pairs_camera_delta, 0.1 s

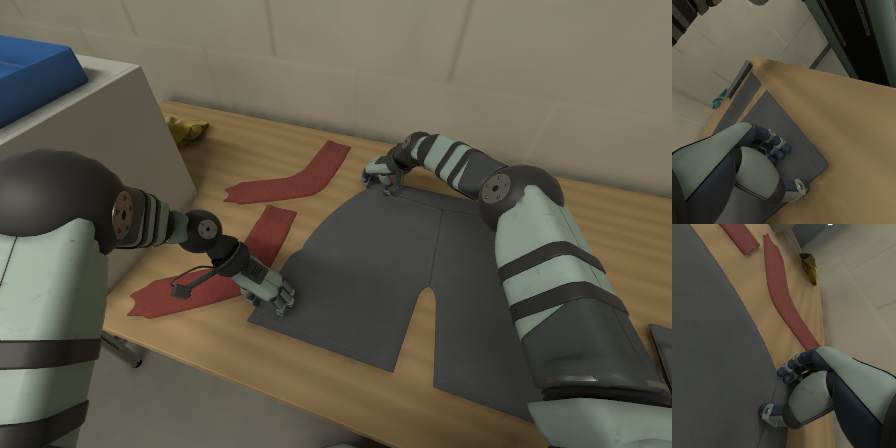R 108 -95 834, 11 55 83, -78 -47 41, 39, tips 13 13 104, 18 65 105, 4 65 105, -10 66 102. L -131 159 613, 0 65 76, -95 -24 21, 39, tips 13 -14 104, 17 -64 105, 3 -65 105, -10 -65 102. Base. Head -12 49. Camera 579, 0 -66 -75

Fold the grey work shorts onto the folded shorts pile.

R: position x=+0 y=+4 z=+4 rotation rx=-0.5 ry=+0.2 rz=-0.2 grip=-26 thumb thumb_x=+1 thumb_y=+24 thumb_z=-5 index index_x=+0 index_y=-14 index_z=-3 middle middle_x=+0 middle_y=-6 middle_z=-2 ring ring_x=+0 ring_y=-6 ring_z=+0 | L: position x=-1 y=+2 z=+2 rotation rx=-0.1 ry=-0.3 rz=+0.2 grip=-26 thumb thumb_x=+1 thumb_y=-23 thumb_z=-6 index index_x=+0 index_y=+13 index_z=-3 middle middle_x=+0 middle_y=+7 middle_z=-1 ring ring_x=+0 ring_y=+6 ring_z=+0 | base forward=+0 left=+0 turn_left=+0.0
